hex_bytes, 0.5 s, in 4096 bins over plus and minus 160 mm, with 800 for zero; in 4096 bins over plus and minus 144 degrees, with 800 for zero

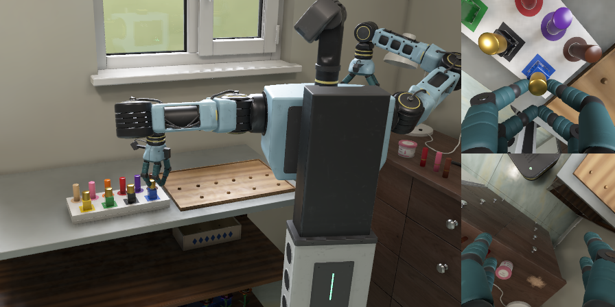R 459 430 1686, 0 100 0, -88 0 48, 112, tips 19 -66 131, 19 66 131, -19 66 131, -19 -66 131. L -219 679 1467, 0 100 -1, 40 1 92, 16, tips 19 16 130, 19 -17 130, -19 -6 127, -19 5 127. Base. Camera 1552, 1 36 93, 100 -3 0

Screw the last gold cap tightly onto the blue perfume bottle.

8027FC7FF8008008000008008008008008008008008008008008008008747308057FE800B15FCD800800800800800800800800800800800800800800800
